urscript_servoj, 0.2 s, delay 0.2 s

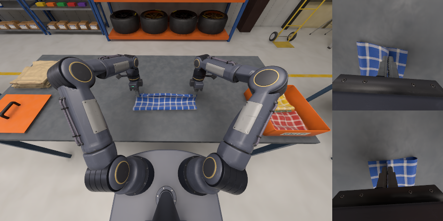R joints 15 50 34 74 -43 82 -62, 530 -192 868, -20 0 -98, -98 0 20, 2. L joints 1 47 9 74 -26 76 -73, 532 191 867, -20 0 -98, 98 -1 -20, 3. Torso joints 452. Base. Head 0 58. Camera 43 0 1451, 53 0 -85, 0 -100 0
servoj([0.2627, 0.8786, 0.5952, 1.2988, -0.7431, 1.4352, -1.0779]) # right
rq_move(249) # right
servoj([0.0169, 0.8183, 0.1567, 1.2838, -0.4455, 1.3228, -1.2696]) # left
rq_move(249) # left
set_torso([0.452])
set_base([0.000, 0.000, 0.0000])
set_head([-0.0009, 1.0121])

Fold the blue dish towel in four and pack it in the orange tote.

servoj([0.2769, 0.9099, 0.5928, 1.3206, -0.8019, 1.3440, -1.0543]) # right
rq_move(255) # right
servoj([0.0280, 0.8428, 0.1472, 1.3105, -0.4735, 1.2115, -1.2594]) # left
rq_move(255) # left
set_base([0.000, 0.000, 0.0001])
